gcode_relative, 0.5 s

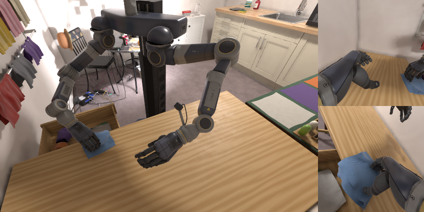R 509 68 797, 0 4 -100, -9 100 4, 69, tips 15 5 124, 21 88 125, 4 89 125, -12 89 121, -27 89 109. L 453 397 951, 35 -70 -62, -92 -13 -37, 69, tips 15 -5 125, 21 -89 125, 4 -89 126, -13 -90 122, -27 -88 110. Base. Camera 660 625 1449, -59 -44 -67, -58 82 -3

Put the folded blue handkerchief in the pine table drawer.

T1 G91 G1 X8.2 Y18.5 Z-0.9 A-1.3 B-0.1 C-3.8 S67.8
T2 G91 G1 X0.0 Y0.0 Z0.0 A0.0 B0.0 C0.0 S69.9
